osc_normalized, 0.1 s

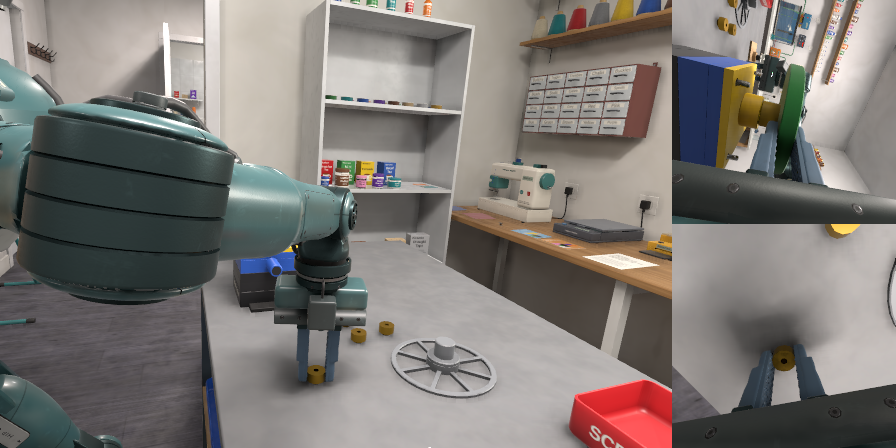R 426 -289 18, -1 0 -100, 91 -41 -1, 23. L 469 61 164, -15 -99 1, 1 1 100, 16. Base. Camera 203 -714 323, 48 85 -22, 88 -48 6

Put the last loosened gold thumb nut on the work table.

[0.000, 0.000, 0.000, 0.000, 0.000, 0.000, 1.00, 0.000, 0.000, 0.000, 0.000, 0.000, 0.000, 0.76, 0.000, 0.000, 0.000]
